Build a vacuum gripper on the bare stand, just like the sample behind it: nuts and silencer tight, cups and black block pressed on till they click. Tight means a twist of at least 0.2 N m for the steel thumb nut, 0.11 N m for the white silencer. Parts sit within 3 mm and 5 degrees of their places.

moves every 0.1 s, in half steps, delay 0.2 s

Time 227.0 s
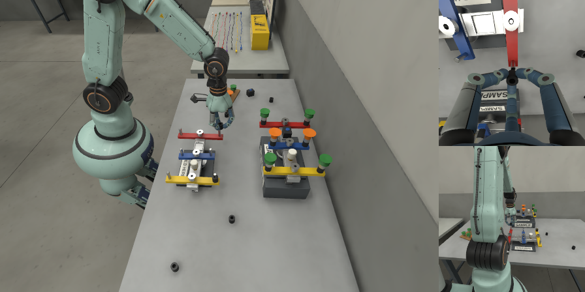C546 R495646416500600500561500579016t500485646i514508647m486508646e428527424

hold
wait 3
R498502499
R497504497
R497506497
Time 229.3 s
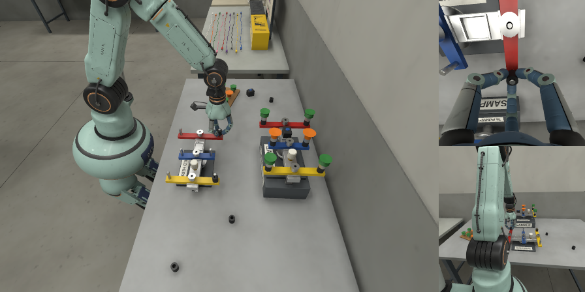C546 R494655416500600500561500579016t500485646i514508647m486508646e434529424

R500512500
R500508500
hold
R500500500
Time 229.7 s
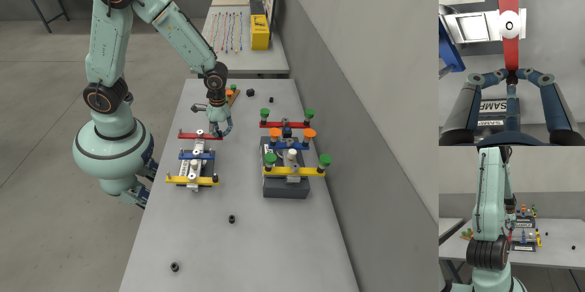C546 R494657416500600500561500579016t500485646i513509646m485507646e435530423

hold
hold
Rt500502499i498498499m503499499
Rt500499500i499500500m501500500
Rt500498500i502501500m498501500
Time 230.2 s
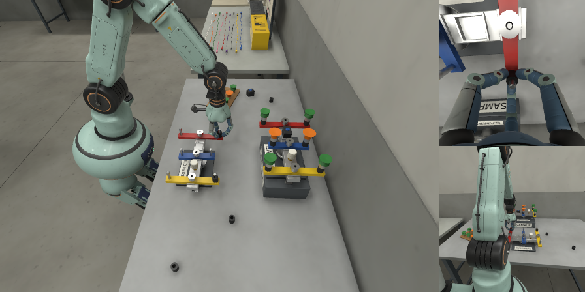C546 R494657416500600500561500579016t500485646i513509646m485507646e435530423

Rt500496500i504502500m496502500
Rt500496500i504503500m496502500
Rt500496500i503502500
Rt500497500i502501500m499501500
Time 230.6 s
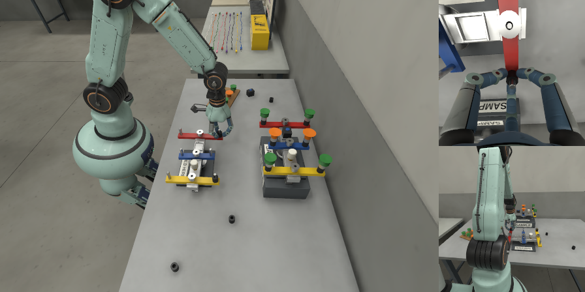C546 R494657416500600500561500579022t500481646i516510646m482509646e435530423

Ri502500500m500501500
hold
R500498500
R500484500
R500460500
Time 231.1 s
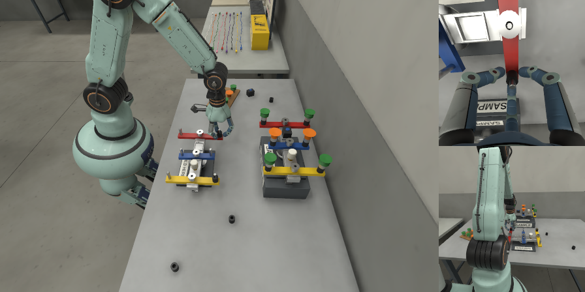C546 R494657416500600500561500579028t500478646i519511647m481511647e435530423

R503436518
R507420548
R513434581
R522476609
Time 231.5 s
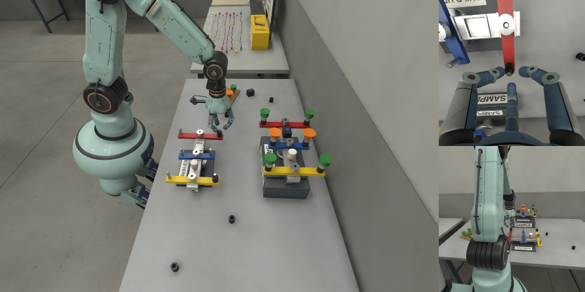C546 R495644421500600500561500579028t500478646i519511647m481511647e427526426

R527516624502498501500
R528544627
R524560621
R521570613
